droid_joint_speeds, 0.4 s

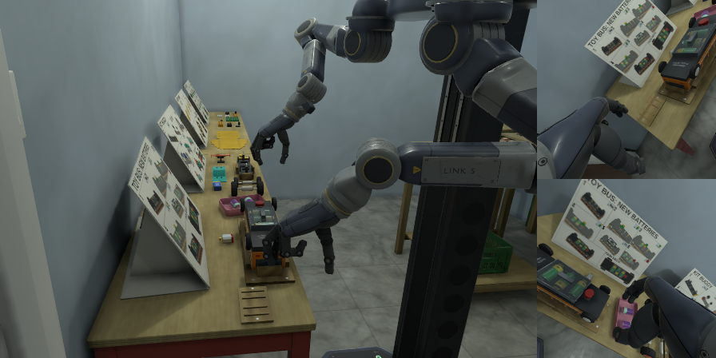R joints 70 91 -136 135 10 -57 100, 337 -224 206, 0 0 -100, 100 -1 0, 52, tips 14 13 124, 24 80 125, 7 80 125, -10 40 66, -21 39 59. L joints -69 -54 59 119 47 -49 -5, 349 256 156, 0 0 -100, -91 42 0, 90, tips 15 6 124, 24 -100 126, 7 -100 125, -10 -41 66, -22 -39 59. Torso joints 720. Base. Camera 496 844 530, -13 -93 -34, -99 13 2

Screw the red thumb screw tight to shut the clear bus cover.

done
